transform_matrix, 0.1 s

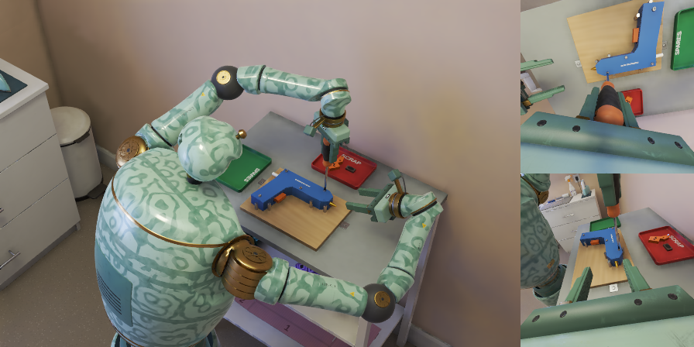R 565 -165 123, -24 88 -41, 96 27 -1, 56. L 570 -38 196, 0 -1 -100, 16 99 -1, 30. Base. Camera -444 -1041 1514, 43 56 -70, 79 -61 0
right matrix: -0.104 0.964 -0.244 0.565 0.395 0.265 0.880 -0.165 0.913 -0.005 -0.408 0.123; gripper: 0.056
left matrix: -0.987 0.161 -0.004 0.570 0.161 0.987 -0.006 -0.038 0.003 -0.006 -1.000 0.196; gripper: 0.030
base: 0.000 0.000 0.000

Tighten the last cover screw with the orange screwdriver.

right matrix: -0.103 0.964 -0.244 0.566 0.395 0.265 0.880 -0.164 0.913 -0.006 -0.408 0.123
left matrix: -0.994 0.110 -0.008 0.571 0.110 0.994 -0.003 -0.038 0.007 -0.004 -1.000 0.196; gripper: 0.000
